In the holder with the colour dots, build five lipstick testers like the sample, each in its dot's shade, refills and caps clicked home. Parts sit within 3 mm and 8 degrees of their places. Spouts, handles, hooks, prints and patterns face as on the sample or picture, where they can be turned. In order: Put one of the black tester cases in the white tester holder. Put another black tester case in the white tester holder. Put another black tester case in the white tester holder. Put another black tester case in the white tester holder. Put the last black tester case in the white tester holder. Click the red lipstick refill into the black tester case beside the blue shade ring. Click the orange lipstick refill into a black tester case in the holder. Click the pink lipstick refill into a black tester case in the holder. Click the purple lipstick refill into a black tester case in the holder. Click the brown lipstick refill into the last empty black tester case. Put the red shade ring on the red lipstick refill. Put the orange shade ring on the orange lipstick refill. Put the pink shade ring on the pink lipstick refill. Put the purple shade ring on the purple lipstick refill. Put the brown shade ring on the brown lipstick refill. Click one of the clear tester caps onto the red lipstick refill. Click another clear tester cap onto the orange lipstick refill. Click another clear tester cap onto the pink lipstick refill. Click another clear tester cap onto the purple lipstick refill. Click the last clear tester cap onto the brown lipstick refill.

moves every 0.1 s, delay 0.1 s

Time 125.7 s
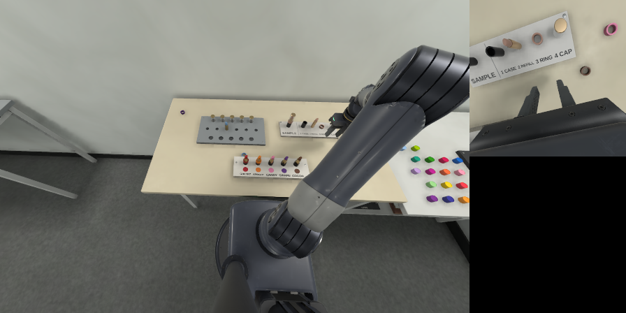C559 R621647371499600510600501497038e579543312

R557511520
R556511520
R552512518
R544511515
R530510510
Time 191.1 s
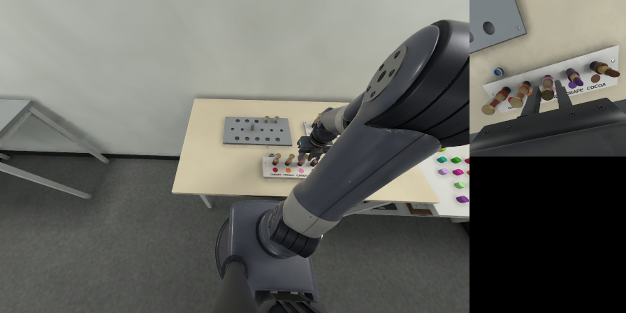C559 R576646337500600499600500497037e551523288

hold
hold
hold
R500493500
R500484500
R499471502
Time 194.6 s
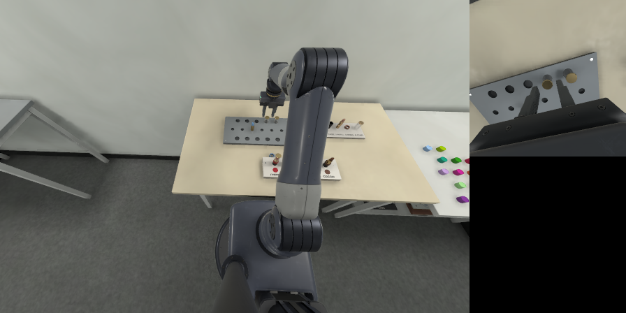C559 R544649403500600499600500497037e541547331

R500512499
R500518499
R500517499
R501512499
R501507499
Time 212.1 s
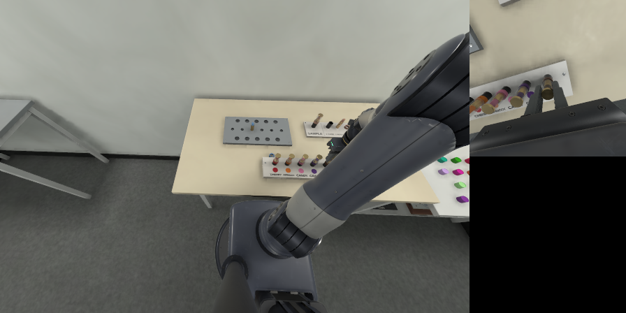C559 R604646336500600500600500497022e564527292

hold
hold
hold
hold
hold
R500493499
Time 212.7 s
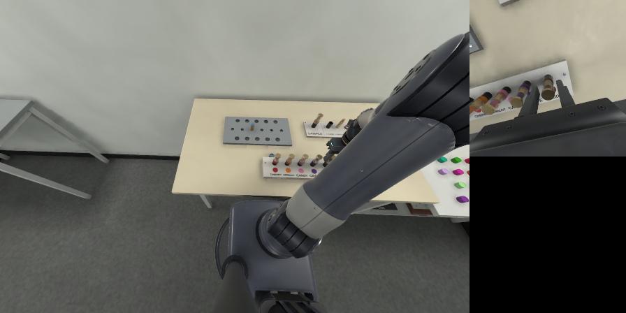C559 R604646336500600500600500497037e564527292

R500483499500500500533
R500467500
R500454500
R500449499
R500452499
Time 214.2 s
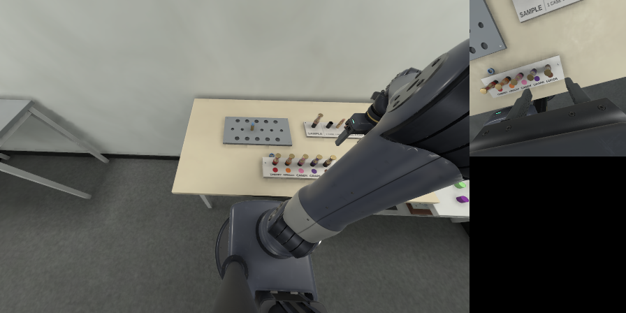C559 R604616336500600500600500497070e552521279

hold
hold
hold
hold
hold
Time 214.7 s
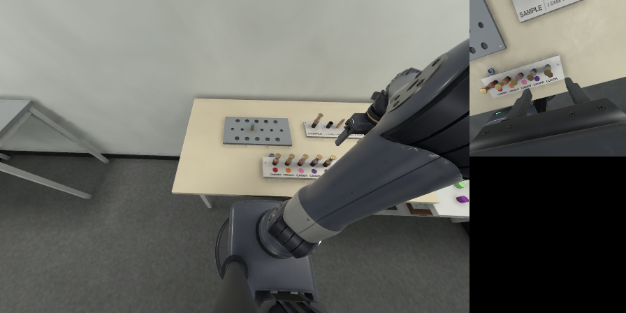C559 R604616336500600500600500497070e552522279

done
